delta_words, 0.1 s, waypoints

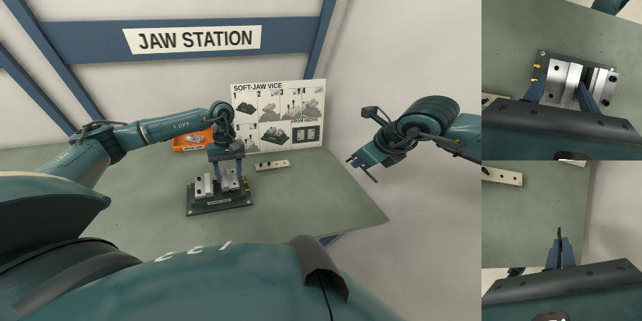R 346 346 325, 10 93 36, 86 -26 44, 5. L -40 423 333, 6 94 -33, -98 0 -19, 58. Base. Head 20 46. Camera 521, 0 72 69, 100 0 0

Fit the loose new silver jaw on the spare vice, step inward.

R near 1 tipaway 0 close 5 L right 1 down 3 near 2 ccw 1 close 10 B500500500 E498499
